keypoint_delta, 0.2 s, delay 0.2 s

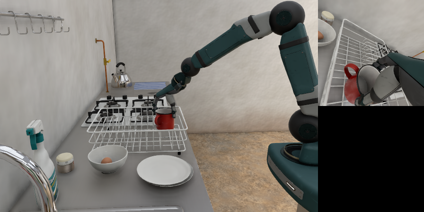R 19 356 1010, 0 100 0, -83 0 55, 77, tips 15 2 125, 21 94 126, 4 93 126. Camera 1435, 0 30 95, 100 2 0

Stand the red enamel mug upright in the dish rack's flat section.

R499563501489500508513500492t500513501i499490501m500496500
